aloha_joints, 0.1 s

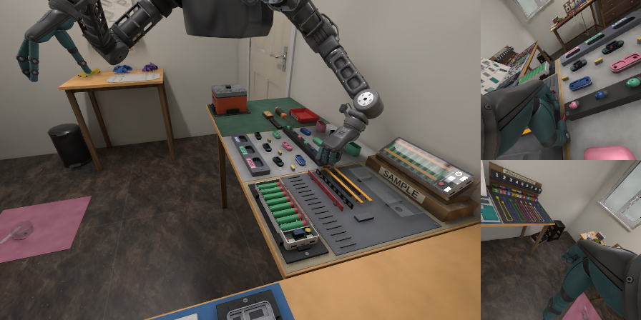R joints 49 18 -50 111 22 -104 54, 529 -36 313, 0 0 -100, 100 0 0, 96, tips 15 -12 123, 21 106 124, 4 106 125, -13 107 122. L joints -66 -2 51 108 93 -60 -94, -5 487 10, 1 0 -100, -96 29 0, 13, tips 17 -27 107, 18 -67 108, 7 -43 75, -10 -40 67. Torso joints 456. Base. Camera 659 715 431, -61 -58 -53, -69 73 0
[-1.153, -0.040, 0.894, 1.878, 1.629, -1.046, -1.648, 0.13, 0.017, -0.027, 0.107, 0.018, -0.067, 0.108, 0.007, -0.043, 0.075, -0.010, -0.040, 0.067, 0.857, 0.315, -0.865, 1.943, 0.377, -1.824, 0.948, 1.00, 0.015, -0.012, 0.123, 0.021, 0.106, 0.124, 0.004, 0.106, 0.125, -0.013, 0.107, 0.122, 0.456, 0.000, 0.000, 0.000]

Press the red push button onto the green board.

[-1.135, -0.036, 0.884, 1.850, 1.623, -1.039, -1.665, 0.13, 0.017, -0.027, 0.106, 0.017, -0.067, 0.107, 0.007, -0.043, 0.075, -0.010, -0.040, 0.066, 0.857, 0.315, -0.865, 1.943, 0.377, -1.824, 0.948, 1.00, 0.015, -0.012, 0.123, 0.021, 0.106, 0.124, 0.004, 0.106, 0.125, -0.013, 0.107, 0.122, 0.456, 0.000, 0.000, 0.000]
